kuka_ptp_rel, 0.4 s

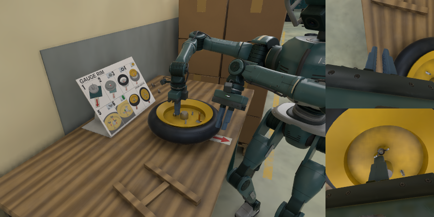R joints 112 64 -120 103 -84 78 -81, 444 -349 95, 0 -1 -100, -89 -45 0, 0. L joints 94 -3 -88 89 -113 99 -82, 461 -82 164, 45 11 -89, 15 -99 -5, 14. Torso joints 344. Base. Camera 994 313 584, -51 -72 -48, -81 59 -2

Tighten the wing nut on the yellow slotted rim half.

R: PTP_REL {A1 -0.60, A2 -1.41, A3 0.95, A4 -5.08, A5 1.18, A6 0.79, A7 -3.73}
L: PTP_REL {A1 0.02, A2 -0.02, A3 0.01, A4 0.07, A5 0.00, A6 0.05, A7 0.07}
SET_base({forward 0.1, left 0.1, turn_left 0.05})
